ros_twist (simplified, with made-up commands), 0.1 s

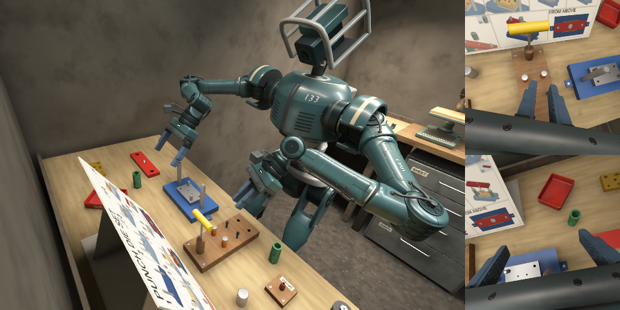R 513 -185 162, 61 0 -79, -2 -100 -1, 110. L 451 119 152, 56 -25 -79, -42 -91 -1, 19. Base. Camera 832 463 594, -60 -62 -50, -76 64 11

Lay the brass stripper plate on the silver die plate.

right_twist: {linear: {x: 0.116, y: -0.181, z: -0.072}, angular: {x: 0.00, y: 0.00, z: 0.00}}
right_gripper: {position: 0.110}
left_twist: {linear: {x: 0.000, y: 0.000, z: 0.000}, angular: {x: 0.00, y: 0.00, z: 0.00}}
left_gripper: {position: 0.019}
cmd_vel: {linear: {x: 0.000, y: 0.000}, angular: {z: 0.00}}
